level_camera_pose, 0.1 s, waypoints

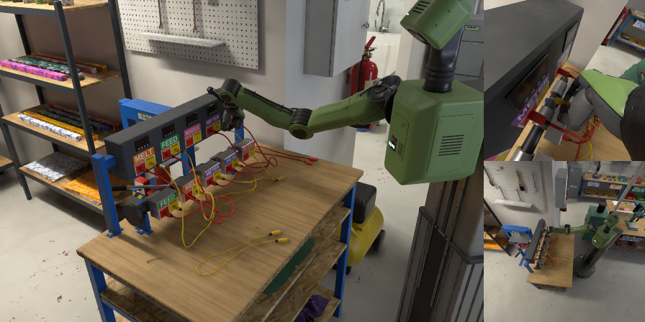R -81 642 1454, -34 94 -1, 52 20 83, 0, tips 19 36 106, 19 57 108, 7 45 62, -10 44 55. Base. Camera 855, -2 47 88, 100 3 0
R480661614466594499552520583000t500500500i500500500m500500500r500500500 B500500500

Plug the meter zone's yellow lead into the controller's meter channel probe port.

R478660614467594495554523581000t501511495i502489493
